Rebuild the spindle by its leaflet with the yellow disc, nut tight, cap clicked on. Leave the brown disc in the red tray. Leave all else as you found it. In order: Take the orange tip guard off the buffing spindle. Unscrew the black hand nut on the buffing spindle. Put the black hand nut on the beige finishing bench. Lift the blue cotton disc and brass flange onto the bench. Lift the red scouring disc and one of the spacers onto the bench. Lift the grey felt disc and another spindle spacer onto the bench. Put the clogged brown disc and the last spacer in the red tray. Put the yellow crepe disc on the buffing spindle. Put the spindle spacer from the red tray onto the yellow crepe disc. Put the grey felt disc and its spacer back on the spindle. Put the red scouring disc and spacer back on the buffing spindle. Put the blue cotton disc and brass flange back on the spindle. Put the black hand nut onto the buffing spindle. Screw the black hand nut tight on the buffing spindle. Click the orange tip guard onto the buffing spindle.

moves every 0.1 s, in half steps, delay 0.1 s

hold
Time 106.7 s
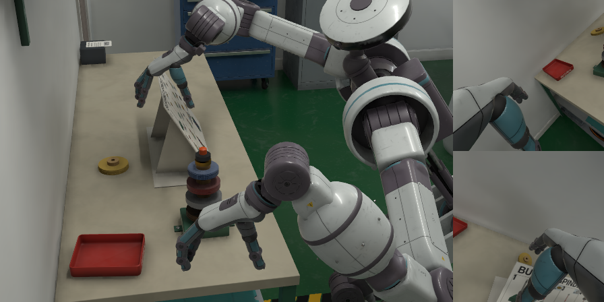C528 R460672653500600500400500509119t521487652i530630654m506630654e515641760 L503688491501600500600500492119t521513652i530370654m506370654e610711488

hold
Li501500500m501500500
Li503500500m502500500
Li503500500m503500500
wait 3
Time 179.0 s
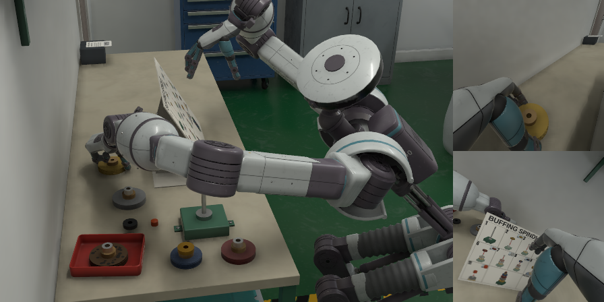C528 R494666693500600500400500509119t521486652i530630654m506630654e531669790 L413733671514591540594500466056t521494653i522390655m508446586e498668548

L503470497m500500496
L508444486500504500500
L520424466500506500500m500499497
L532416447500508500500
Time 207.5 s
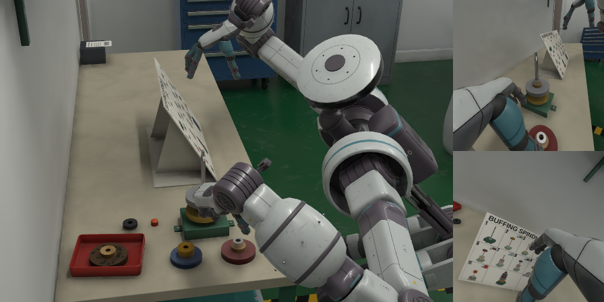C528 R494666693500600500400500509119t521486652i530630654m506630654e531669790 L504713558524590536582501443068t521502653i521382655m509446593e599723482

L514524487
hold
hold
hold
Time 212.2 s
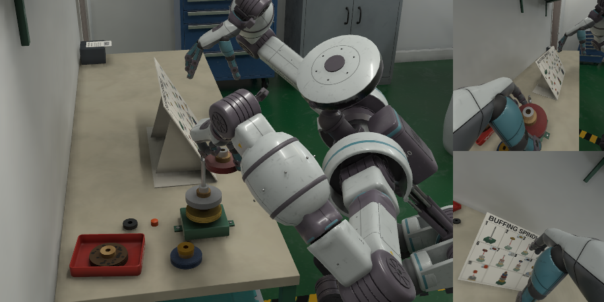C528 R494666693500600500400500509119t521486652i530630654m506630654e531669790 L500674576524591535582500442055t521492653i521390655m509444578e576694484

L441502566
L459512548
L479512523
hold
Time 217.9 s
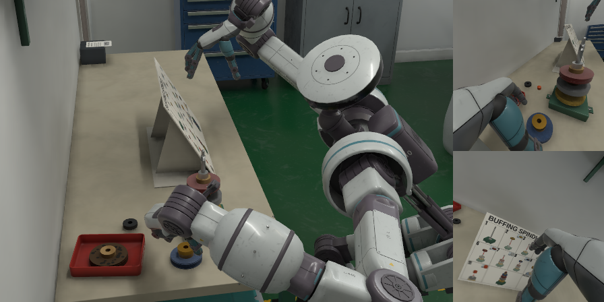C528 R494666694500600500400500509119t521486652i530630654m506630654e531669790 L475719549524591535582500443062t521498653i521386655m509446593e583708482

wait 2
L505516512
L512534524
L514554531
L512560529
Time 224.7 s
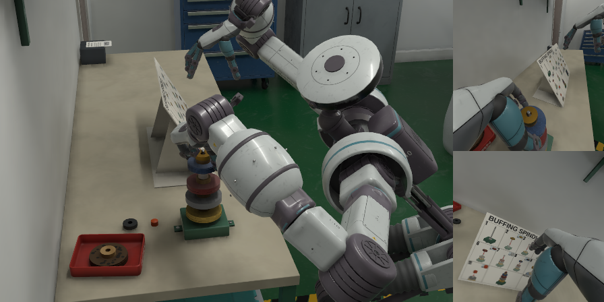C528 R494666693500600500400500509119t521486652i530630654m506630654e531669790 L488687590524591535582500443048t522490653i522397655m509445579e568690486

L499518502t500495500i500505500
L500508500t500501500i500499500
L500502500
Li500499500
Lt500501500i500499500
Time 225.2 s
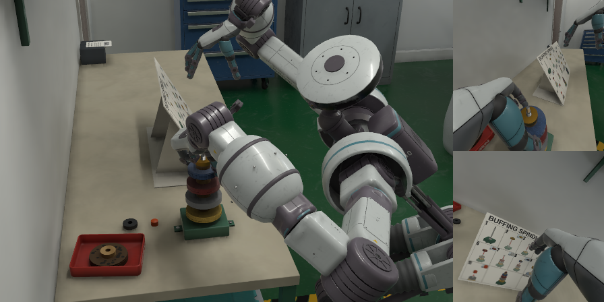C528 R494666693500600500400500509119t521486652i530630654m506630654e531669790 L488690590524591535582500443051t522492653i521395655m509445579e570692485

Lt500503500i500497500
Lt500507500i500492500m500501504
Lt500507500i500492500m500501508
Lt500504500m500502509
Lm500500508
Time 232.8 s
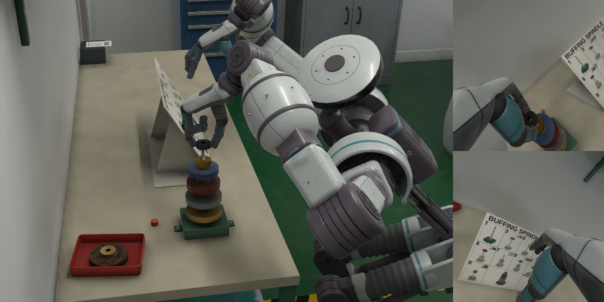C528 R494666693500600500400500509119t521486652i530630654m506630654e531669790 L489673591500600500600500491019t522470653i523416655m509445579e562666494

L500528500
L500526500
L500520500500504500500
L500512500500524500500
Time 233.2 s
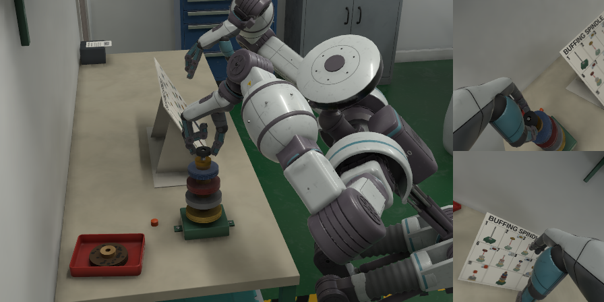C528 R494666693500600500400500509119t521486652i530630654m506630654e531669790 L489678591500600500600500491019t522470653i523416655m509445579e563668493

L498512499501548498500
L498510499501560498500
L500504500500558500500t502488498i502514497m500499500
L501502502500538500500t500496499i501504499m500499500
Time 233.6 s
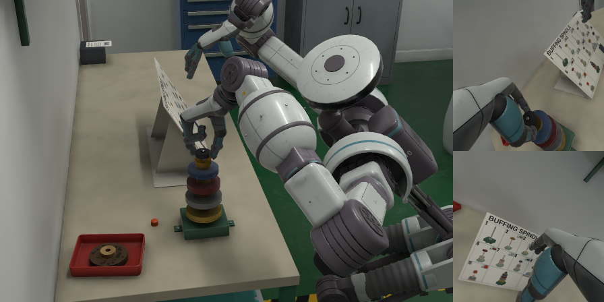C528 R494666693500600500400500509119t521486652i530630654m506630654e531669790 L489679591500600500592500461018t521469653i523416655m509445579e564673491

L500504500t499500500i500499500m500501500
L500504500501504498500t500501500m500501500
Lt500501500i500499500
Lt500501500
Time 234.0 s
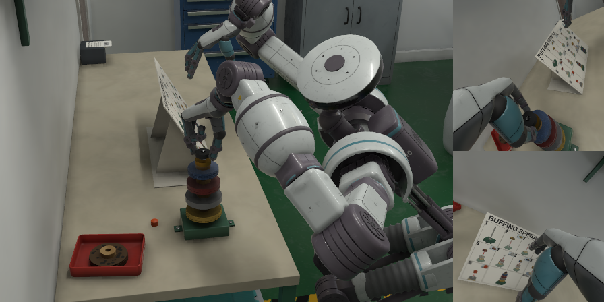C528 R494666693500600500400500509119t521486652i530630654m506630654e531669790 L489679591500600500587500450021t521471653i522414655m509445579e565675490

Lt500503500i500497500
Lt500507500i499492500m500500504
Lt501510500i499489499m500500507
Lt500507500i499493499m500502509
L500504500t500503501m500500509
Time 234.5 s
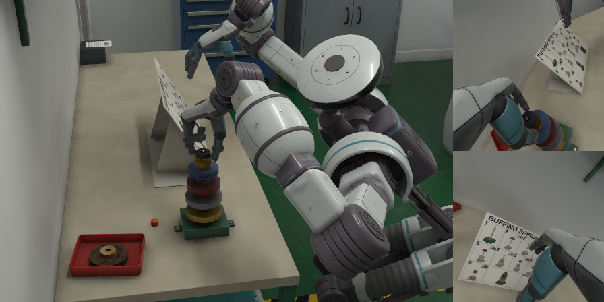C528 R494666693500600500400500509119t521486652i530630654m506630654e531669790 L489680591500600500587500450031t521477653i522407655m509445583e565675490

L500510500
L494512515t500499500m500499504
L481508544e470476516
L476502547e463476518
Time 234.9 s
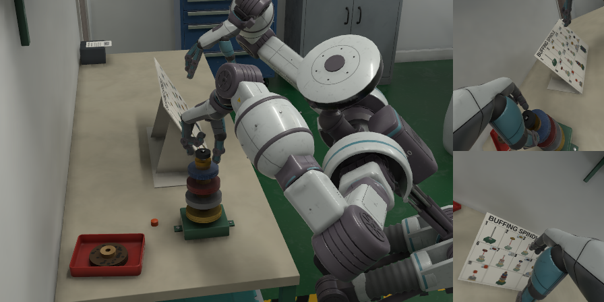C528 R494666693500600500400500509119t521486652i530630654m506630654e531669790 L488681592500600500587500450035t521481654i521404654m509446591e564675490

L486502506e489502503
L485500466e512520489
L468500453t498493500
L450500473t497491500
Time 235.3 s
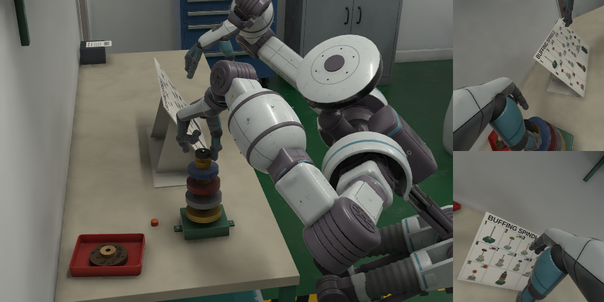C528 R494666694500600500400500509119t521486652i530630654m506630654e531669790 L485681595501600499587499450041t524487653i521404654m509446592e561674492

L438500505t497488500
L447500532t499486499
L470500554t505485499
L502500557t508490500
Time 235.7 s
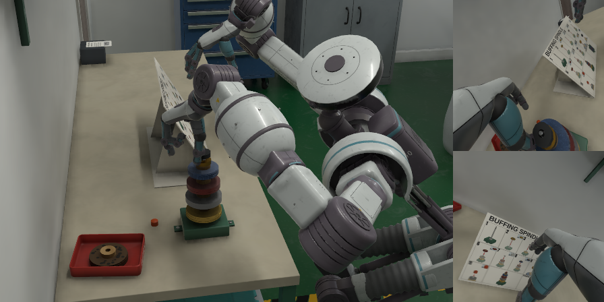C528 R494666693500600500400500509119t521486652i530630654m506630654e531669790 L475682593501600500586499450037t514482653i521404654m509446592e557672494

L533500545t508496500
L550500521t505501501
L557500492t502505501
L547500468502500501500t500508501
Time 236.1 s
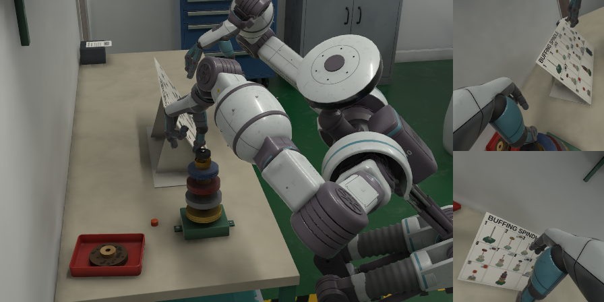C528 R494666694500600500400500509119t521486652i530630654m506630654e531669790 L479682603500600499587499450026t523471652i521404654m509446592e555667496

L528500448t497511501
L500500444t495511500
L469502449t490509500e505528489
L446502472t487502499
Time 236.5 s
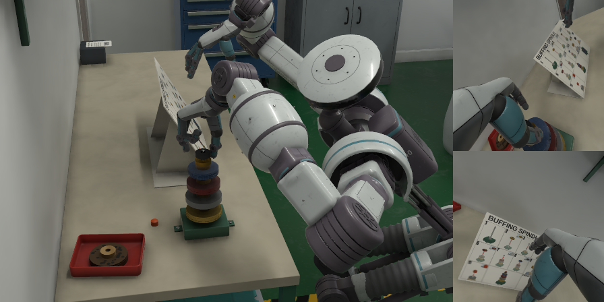C528 R495666694499600500400499509119t521486652i530630654m506630654e531669790 L486681595500600500587500450037t531482654i521404654m509446592e562673492

L437502500t489495499
L447500530t494489499
L470500552t500488500
L500498556t505488501
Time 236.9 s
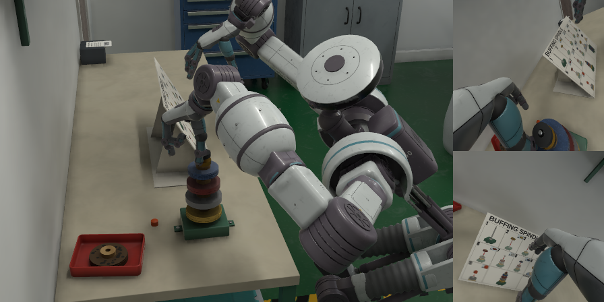C528 R494666693500600500400500509119t521486652i530630654m506630654e531669790 L475682593501600500587499450043t513489652i521404654m509446592e558672494

L530500546t509492501
L551502525t510498501
L560502495t510504501
L551502467t507509501
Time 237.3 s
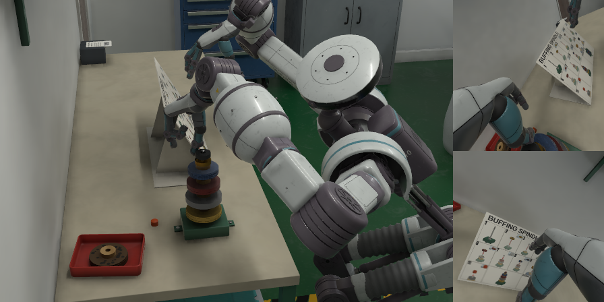C528 R494666694500600500400500509119t521486652i530630654m506630654e531669790 L478681603501600499586499449024t517469652i521404654m509446592e555667497

L528502446t503512501
L498502441t498512501e523542478
L468502451t493510501
L448502472t490504500
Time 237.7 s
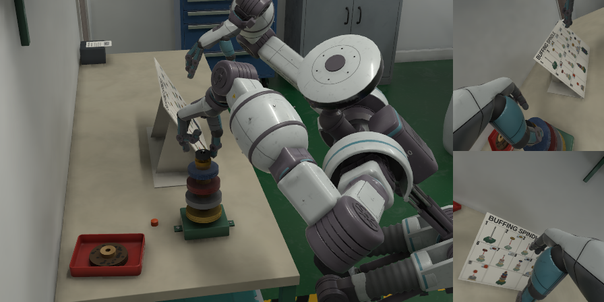C528 R495666694499600500400499509119t521486652i530630654m506630654e531669790 L486681595500600500587500450036t532481653i521404654m509446592e562673492

L437500500t489496500
L447500530t492488500
L468500551t498484500
L498500558t505484500
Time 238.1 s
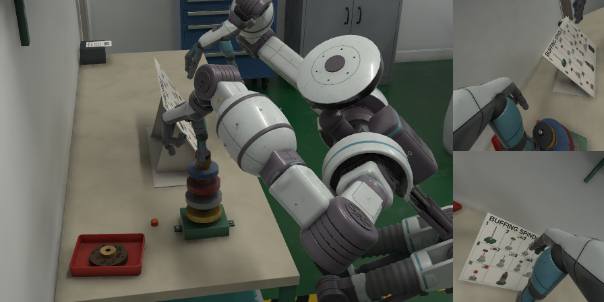C528 R494666693500600500400500509119t521486652i530630654m506630654e531669790 L476681593501600500586499450047t513492653i521404654m509446592e558671494

L530500546t508490500
L552500523t508496500e507502496
L558500494t507502501e524520482
L547502468t505506501e533534474
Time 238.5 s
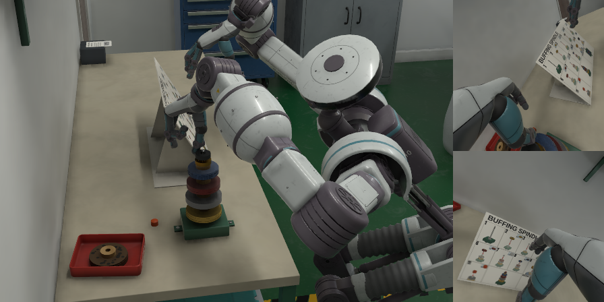C528 R494666694500600500400500509119t521486652i530630654m506630654e531669790 L479681603500600499586499449026t519471652i521404654m509446592e555667496

L528502448t501510501
L498502441t497511501
L469502449t491510501
L448502470t489504500
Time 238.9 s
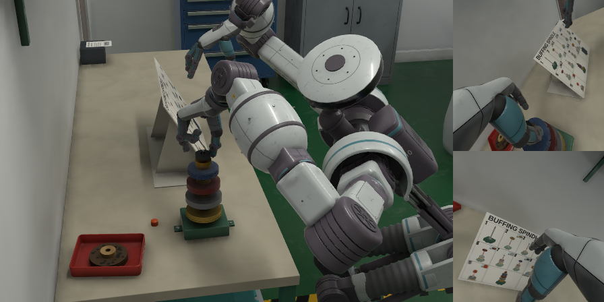C528 R494666694499600500400499509119t521486652i530630654m506630654e531669790 L486681595500600500587500450035t533480653i521404654m509446592e561673492

L437502500t487495499
L445502530t491488499
L468502553t497485499
L498500556t505486500
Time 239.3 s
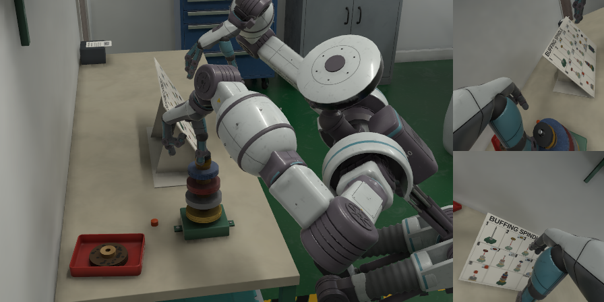C528 R494666693500600500400500509119t521486652i530630654m506630654e531669790 L476682593501600500587499450045t513490652i521404654m509446592e558671494

L530500546t509491501e489486509
L552500523t509497501e507504496
L558500494t509503501
L549502468t506507501
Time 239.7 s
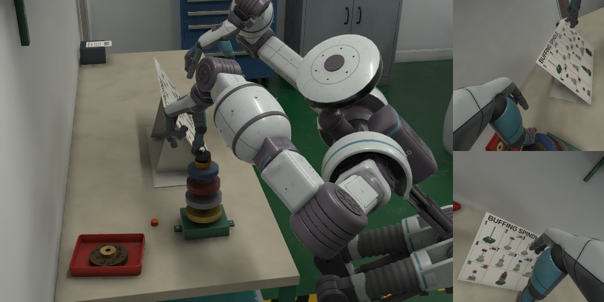C528 R494666694500600500400500509119t521486652i530630654m506630654e531669790 L479681603500600499586499449025t518470652i521404654m509446592e555667496

L530502448t502512502
L500502442t497513502
L469502449t492511501
L446502470t489505500
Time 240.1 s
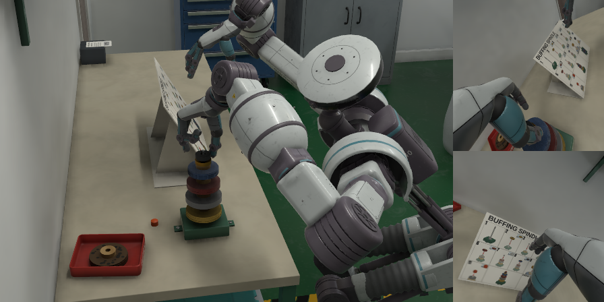C528 R495666694499600500400499509119t521486652i530630654m506630654e531669790 L486681595500600500587500450035t532480654i521404654m509446592e562673492

L437502500t488496499
L445500530t491489499
L468500553t498485500e462470524
L500500556t505485500
